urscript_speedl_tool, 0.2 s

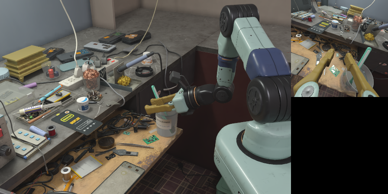R 10 481 788, -85 40 35, 40 5 92, 30. Camera 616, -1 49 87, 100 3 0

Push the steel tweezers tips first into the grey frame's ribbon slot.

speedl(in_tool([-0.068, -0.073, 0.077, 0.20, -0.63, -0.17]), a=5)
rq_move(193)
